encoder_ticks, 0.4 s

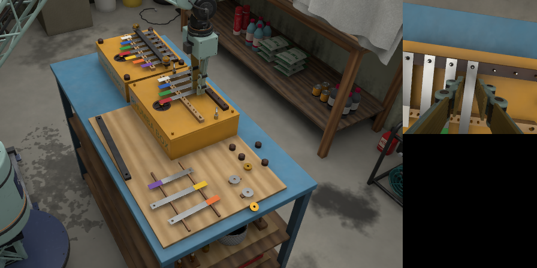R joints 9 38 86 0 57 -9, 869 -138 152, 0 0 -100, 0 -100 0, 27. Torso joints 17. Base. Camera 206 -1215 1072, 39 62 -68, 86 -51 3
2154,2477,3023,2048,2692,1940,27,17,0,0,2048

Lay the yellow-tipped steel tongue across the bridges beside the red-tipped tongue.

2165,2457,3021,2049,2713,1929,27,17,0,0,2048
